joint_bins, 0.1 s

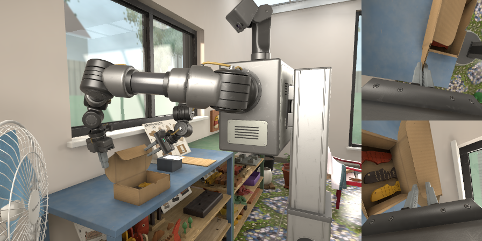R joints 100 9 -126 115 -41 -62 -96, 583 -33 184, 80 27 -53, 55 0 83, 20. L joints 98 21 -114 69 -62 23 -128, 637 188 166, 0 -23 -97, -100 0 0, 2. Torso joints 776. Base. Camera -152 871 447, 52 -85 -10, -86 -52 -1

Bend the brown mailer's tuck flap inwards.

132 128 132 131 118 132 137 46 128 128 128 128 128 128 128 1 128 128 128 128
